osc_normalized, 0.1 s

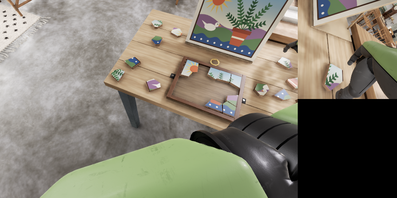R 347 -761 50, 6 -28 -96, 98 19 1, 46, tips 15 5 125, 15 88 126, 7 43 74, -10 41 66. Base. Head -17 64. Camera 109 -19 545, 42 -13 -90, -30 -95 0

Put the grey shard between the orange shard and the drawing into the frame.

[-0.009, 0.022, -0.044, 0.000, 0.000, 0.000, 0.04, 0.000, 0.000, 0.000, 0.000, 0.000, 0.000, 0.000, 0.000, 0.000, 0.000, 0.000, 0.000, 0.000, 0.000, 0.000, 0.000, 0.000]
